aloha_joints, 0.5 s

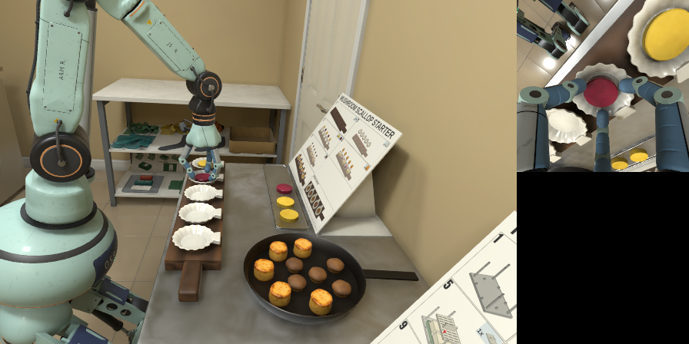R joints -26 -4 131 -7 44 12, 274 135 52, 0 0 -100, 95 31 0, 49, tips 0 -32 146, 28 16 145, -28 16 146. Torso joints 172. Base. Camera 385 -740 466, 5 91 -42, 100 -2 7
[-0.453, -0.077, 2.279, -0.119, 0.773, 0.212, 0.34, 0.000, -0.032, 0.146, 0.028, 0.016, 0.145, -0.028, 0.016, 0.146, 0.172, 0.000, 0.000, 0.000]

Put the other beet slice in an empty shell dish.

[-0.409, -0.020, 2.139, -0.101, 0.853, 0.158, 0.39, 0.000, -0.035, 0.147, 0.031, 0.018, 0.146, -0.030, 0.018, 0.146, 0.172, 0.000, 0.000, 0.000]
